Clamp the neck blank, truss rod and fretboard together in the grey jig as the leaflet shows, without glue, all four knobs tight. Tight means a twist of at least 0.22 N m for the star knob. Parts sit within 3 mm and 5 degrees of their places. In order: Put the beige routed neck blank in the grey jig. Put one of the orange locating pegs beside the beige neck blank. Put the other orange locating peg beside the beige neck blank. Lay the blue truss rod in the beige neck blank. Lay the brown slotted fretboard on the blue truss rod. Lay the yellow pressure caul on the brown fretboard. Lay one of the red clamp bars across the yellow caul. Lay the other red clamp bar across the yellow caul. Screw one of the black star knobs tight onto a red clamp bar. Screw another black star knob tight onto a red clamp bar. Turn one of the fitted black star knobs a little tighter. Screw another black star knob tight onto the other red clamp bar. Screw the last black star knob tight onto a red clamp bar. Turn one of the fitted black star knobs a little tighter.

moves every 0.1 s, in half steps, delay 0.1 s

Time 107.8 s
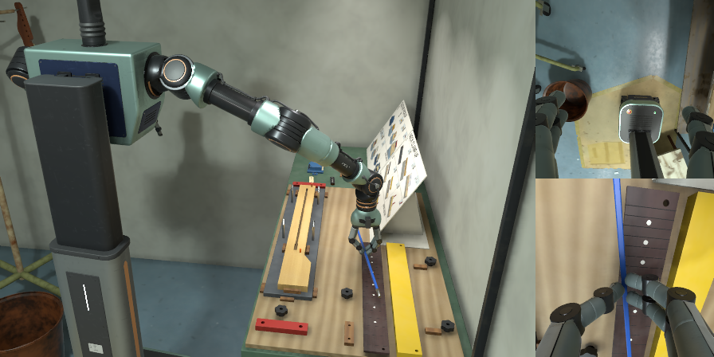C525 R575720577505600499600495500000t500491645i512508646m488508646e513615553 L372678733500600500597500476126t500575645i512426647m488426647e350645659

hold
hold
hold
hold
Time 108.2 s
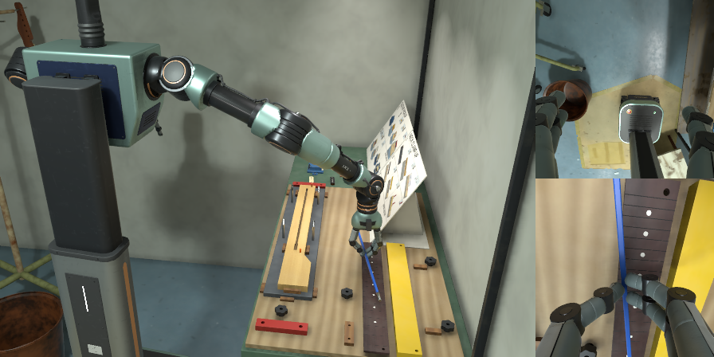C525 R575721576505600500600495499000t500491645i512508646m488508646e512615552 L372678732500600500597500475126t500575645i512426647m488426647e350645659

hold
hold
hold
R495494522
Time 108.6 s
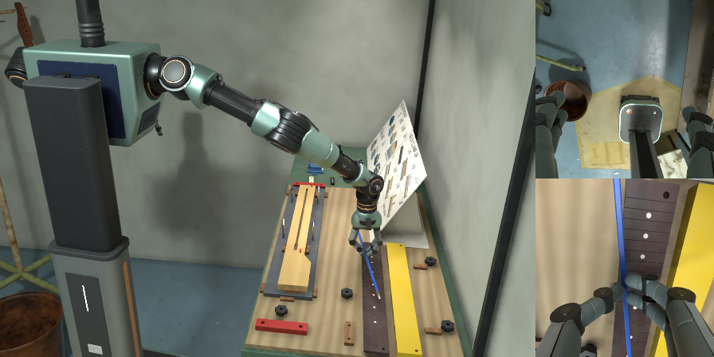C525 R575721576505600500600495499000t500491645i512508646m488508646e512615552 L373678731500600500597500475126t500575645i512426647m488426647e350645659

R491486549500502500500
R488476577502504499500
R484472595
R481470603503504500500
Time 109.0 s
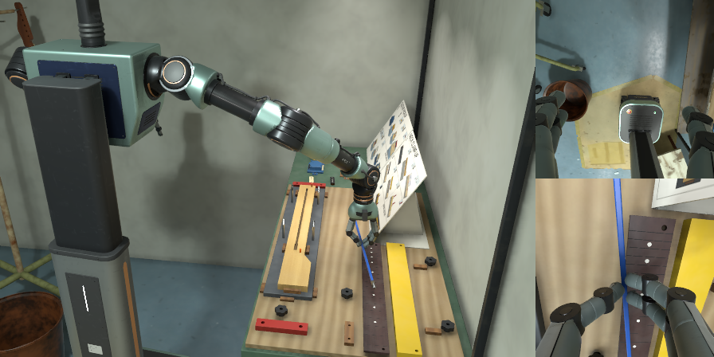C525 R573717587505600500600495498000t500491645i512508646m488508646e513614554 L372678732500600500597500475126t500575645i512426647m488426647e350645659

R476470607504506499500
R469470605504508499500
R458470598503508500500
R445470591504508499500
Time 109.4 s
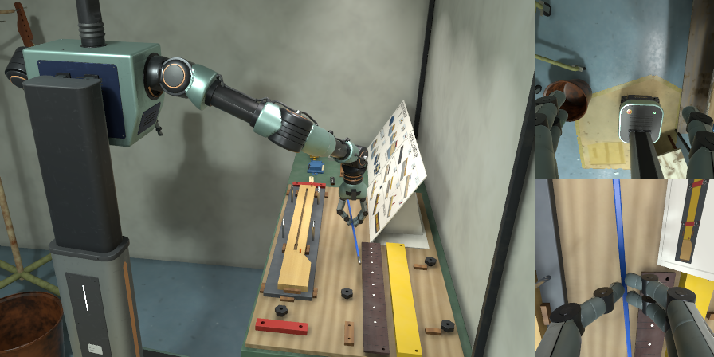C525 R567710612505600502600495492000t500491645i512508646m488508646e514617559 L373678732500600500597500475126t500575645i512426647m488426647e350645659

R431470584504508499500
R419472571504506499500
R409474563506506501500
R405484554504506502500
